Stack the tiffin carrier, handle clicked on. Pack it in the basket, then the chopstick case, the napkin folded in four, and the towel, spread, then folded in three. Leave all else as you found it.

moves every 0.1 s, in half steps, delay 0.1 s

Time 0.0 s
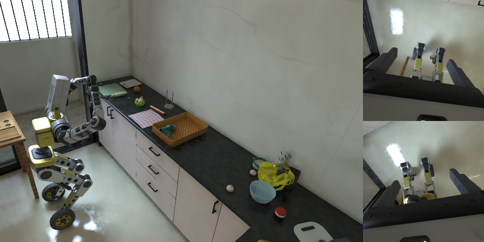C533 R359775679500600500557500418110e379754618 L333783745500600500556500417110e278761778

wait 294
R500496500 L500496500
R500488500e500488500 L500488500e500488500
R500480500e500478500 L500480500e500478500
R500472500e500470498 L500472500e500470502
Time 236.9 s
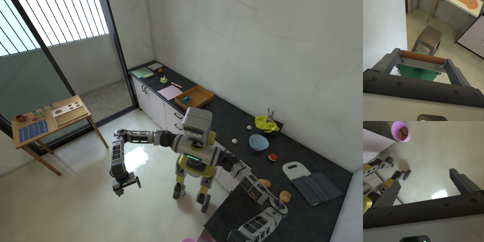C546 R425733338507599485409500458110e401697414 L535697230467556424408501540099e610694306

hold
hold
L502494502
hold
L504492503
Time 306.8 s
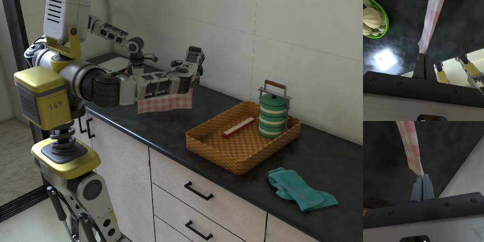C530 R509713700492589546485454587002e498663604 L450714691500600500517501401002e385632706

R507556454480500496500 L507554454e534522492
R508552457480500496500 L508554457498500500500e534520490
R509550455480500498500 L509550455
R506546458482500499500e501508494 L506544458
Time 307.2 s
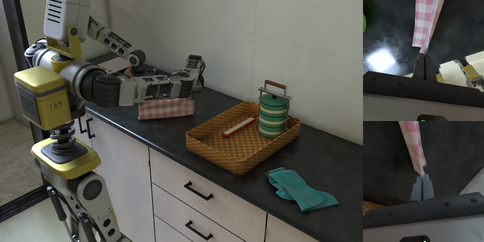C530 R510725690495594532484467593002e499666602 L452726681500600500517500401002e392637704

R505538462484500497500e503502494 L505536462
R506528467486500497500 L504528466
R506524469486500497500 L506522469
R506524467486500497500 L506522467
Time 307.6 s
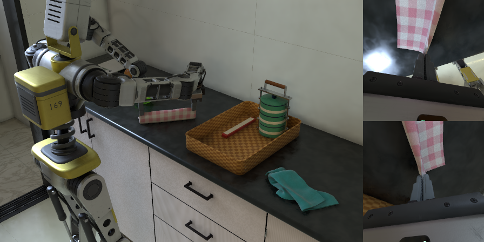C530 R512733682496598521483479596002e500667601 L453734672500600500517500401002e399641702

R506522467486500497500 L506522467
R506522467486500497500 L506522467
R504522466486500497500 L506520467
R504522466486500497500 L506520467
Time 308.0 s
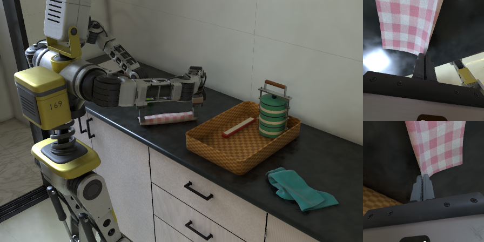C530 R513738675498599511483489598002e500669600 L454739665499600500517500401002e404645699

R506520467488500498500 L504520466
R506518471488500498500 L504518470
R503510482 L503510482
L501504494
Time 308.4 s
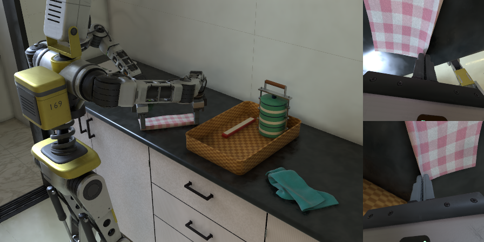C530 R514743668500600501483499599002e501670598 L455743658500600500517500401002e409648696

R500500500
hold
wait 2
R500500500500500500526 L500500500500500500526
hold
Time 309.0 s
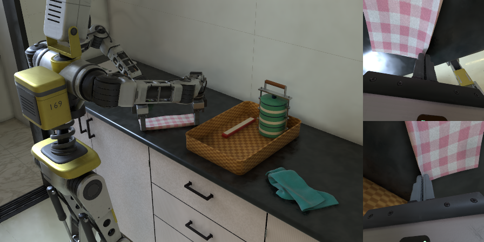C530 R514743667500600500483500599002e501670598 L456743657500600500517500401002e409648696

hold
hold
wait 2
R500492498 L500490498
R501474494 L501474494e503478496
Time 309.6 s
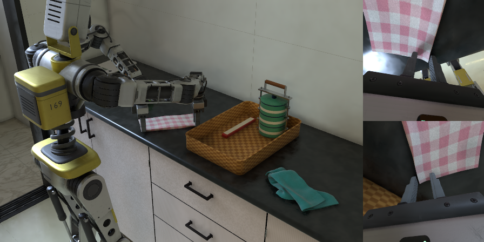C530 R514743667500600500483500599028e501670598 L456743657500600500517500401028e409648696

R501458492 L501458494
R501448494 L501450496
R482448497502514502500 L499450506498514498500
R452454493503536505500e519476477 L496456520497538495500
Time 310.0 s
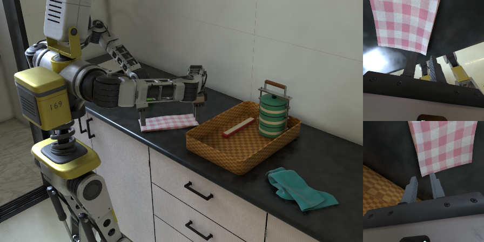C530 R514734666500600501484499599028e504667595 L456734656500600500516500401028e408643696

R427470488504552509500 L494468529495556493500
R413486488506562511500 L491484535494564491500
R407498486506568511500 L493496537492566490500
R407500488506570511500 L493500539494568491500e455506524
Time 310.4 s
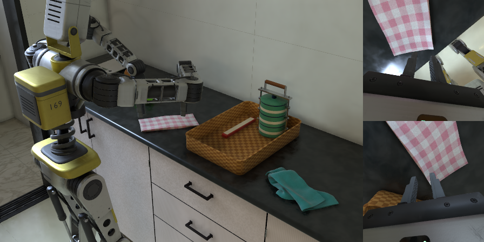C530 R498728663495600506525495597028e507664589 L454728663505600494474496404028e400640701

R407502486506568511500 L491500537494568489500e457506520
R409500487506568511500 L491500537494568489500
R409500487506570511500 L491500537494568491500
R408500489506570511500e493518505 L491500537494568491500
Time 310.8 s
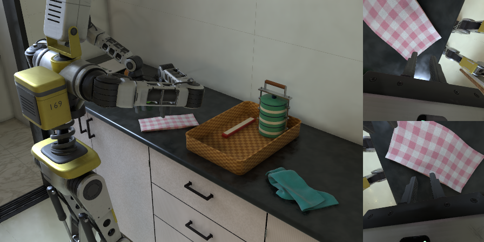C530 R478728661493599514570495571028e508668586 L452728671508599486430495429028e390642706

R412500490506566509500e490516512 L491500535494566491500
R419500489504562509500 L490500533496562491500
R435500490504552509500 L493500527495550493500
R454500493503536507500 L494500519497536495500
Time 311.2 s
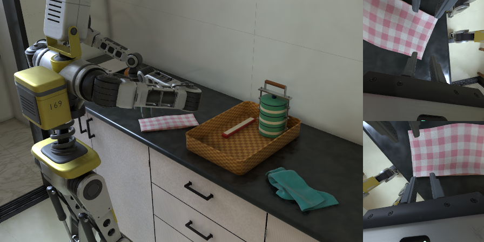C530 R459728658495597522595498531028e506672588 L451728679506597478405499469028e384646709

R474500495501522504500 L498500512499522496500
R488500498
hold
hold
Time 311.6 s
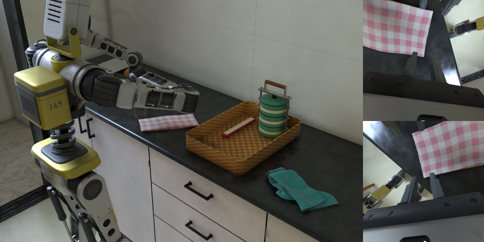C530 R454728657495597524598500518028e504675589 L450728681505597476402500482028e382648709

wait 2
R504524503500498500518 L500522500500500500518
R507546503 L502544500500498502500e517516497
R506552503500498500500 L504552501
R506544503 L504546499500498500500
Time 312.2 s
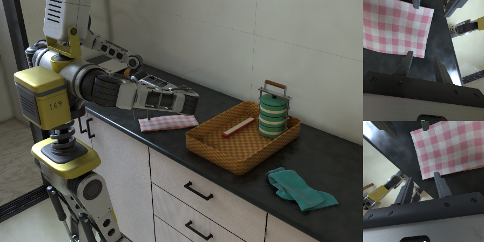C530 R455733658495597524598500519046e503677589 L450733681504597476402500482046e384650709

R502538502500498500500 L500540500
R502534500 L500534500
R500532500 L500530500
R500530500 L500528500
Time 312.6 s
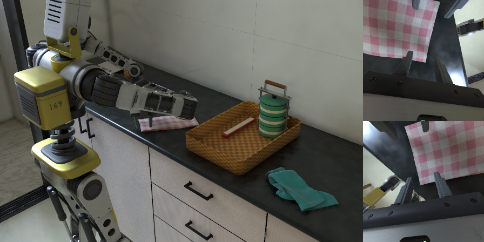C530 R456741658495597523598500520046e502681588 L451742681504597476402500481046e386655708

R500518500 L500518500
hold
hold
R500506498500500500460 L498504500500500502460
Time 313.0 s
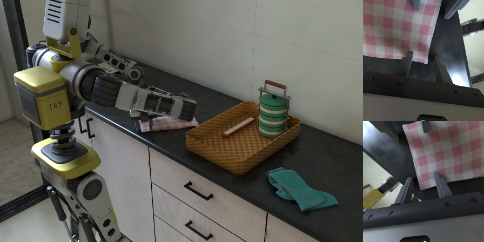C530 R456745659495597524598500520046e501683588 L451745681505597476402500481046e386657708

R500506498500500500460 L498504500500500502460
R498506498498500502490 L498504500500500502490
R500506498498500502495 L500504500500500500495
L500504500
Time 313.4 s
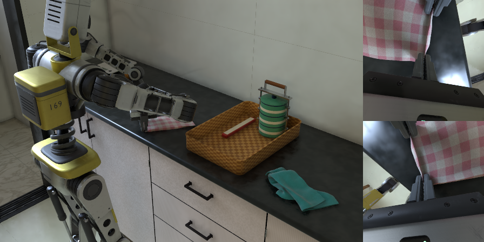C530 R456745659495597524598500520005e501683588 L451745680504597476402500481012e386657708

hold
hold
hold
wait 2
R504486499 L502484502500498502500
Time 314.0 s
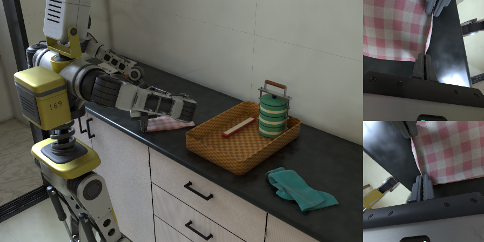C530 R456745659495597524598500520003e501683588 L451745680505597476402500481002e386657708

R510464500498498500500e512474502 L507462503500496502500
R518448503 L515448505
R522446504e508482500 L520448504e508470500
R524454504e513474496 L523452506e513472496
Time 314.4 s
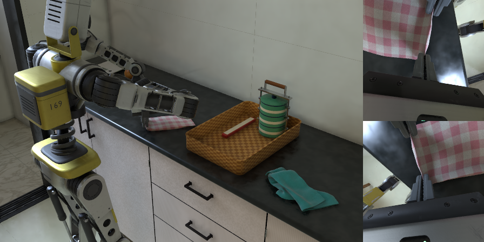C530 R458738659495597524598500521003e503679588 L452738681505597476402499479002e386654708

R520464502 L523462506
R512478500 L514478503
hold
R502500500
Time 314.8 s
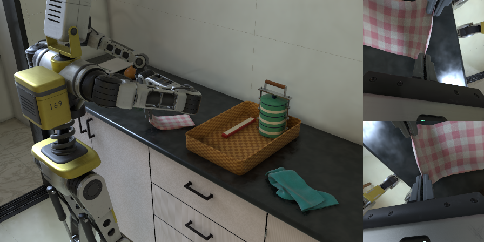C530 R462730660495597524598500521003e505674587 L457730682504597476402499479002e389650707

hold
R504498501 L504498503
R522486504 L523486506
R545474509 L545474510
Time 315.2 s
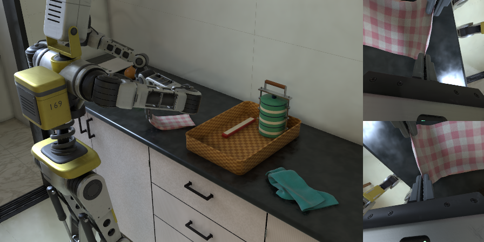C530 R463730660495597524598500521003e506674586 L458730682504597476402499479002e390650707

R565470512 L563470514500498498500
R573472514500498500500 L572474516
R576484516 L576486518502500498500
R579502515 L578500517503500496500e567512460
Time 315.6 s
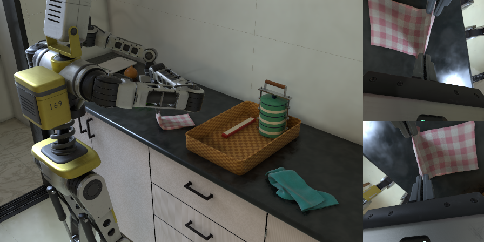C530 R475724662495597524598500522003e508670584 L470724684505597476402500478002e398650703

R577520514 L574520516504500491500
R571534513 L570534515505500485500
R557540511 L558538515505500483500
R545538509 L546534513503498482500
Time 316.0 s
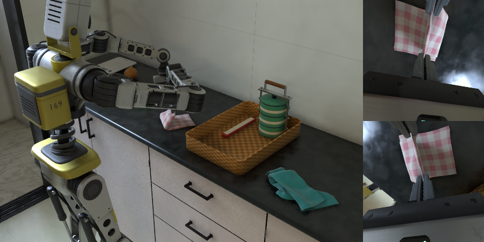C530 R491727666495597524598500522003e509670582 L486728687511597478402506479002e410655695

R526524505 L525522509
L507508503503500496500
hold
hold
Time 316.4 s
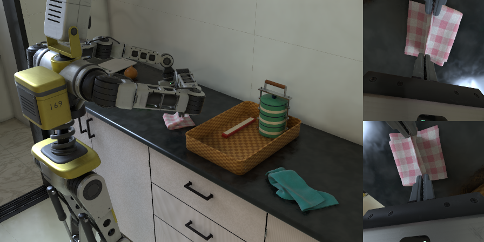C530 R497732667495597524598500522003e508672582 L492732689518596479403513478002e413660692

hold
hold
R512514502 L513514505502500490500
R526528505 L525528507503500482500
R531534506 L529532508504500478500
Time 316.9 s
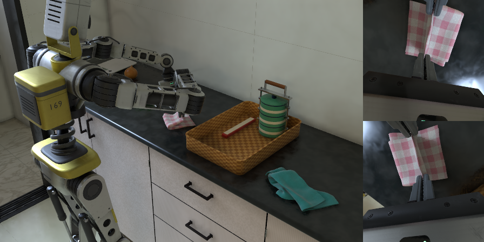C530 R498733667495597524598500522003e508673582 L493733689521596480404516479002e413660692

R529532506 L529528508506500479500
R528526505 L527526507506498479500
R526520503 L526520505506500479500
R516512501 L516512503503500486500
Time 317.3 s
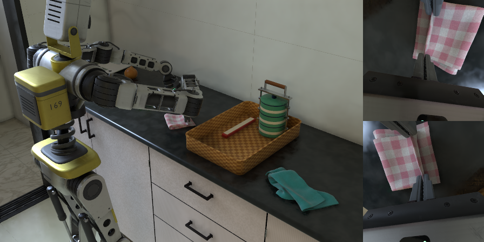C530 R504740669495597524598500522003e506675584 L499740690535592483407531479002e412666691

L506504503501500494500
L500500502
hold
hold
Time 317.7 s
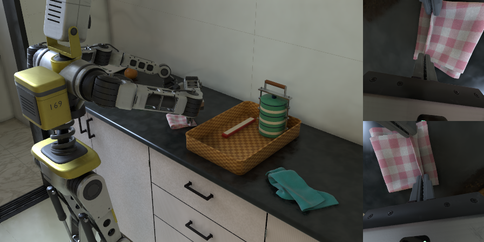C530 R506742669495597524598500522003e506676584 L501741691541590484410538480003e411668692

R500500500500500500523 L500498502500500500523
Re502494500
hold
hold
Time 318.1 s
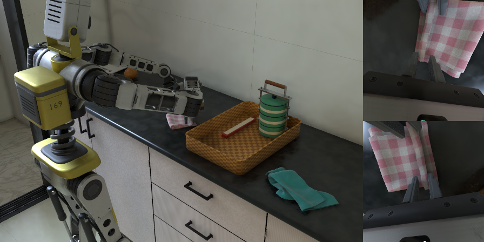C530 R506742669495597524598500522026e506676584 L501741691541590484410538480026e411667692

R500500500
hold
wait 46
R504500501 L504498501500500498500
R520496504 L522490504504500491500e509494496
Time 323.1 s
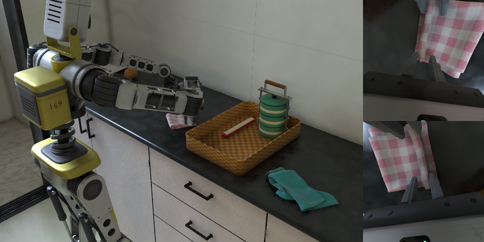C530 R506742669495597524598500522026e506675584 L501741691541590484410538480026e411667692

R535488509498500502500 L537478507505500485500
R533466508 L533456506502500488500
R522444504 L520442504
R512438502 L509438504500500502500
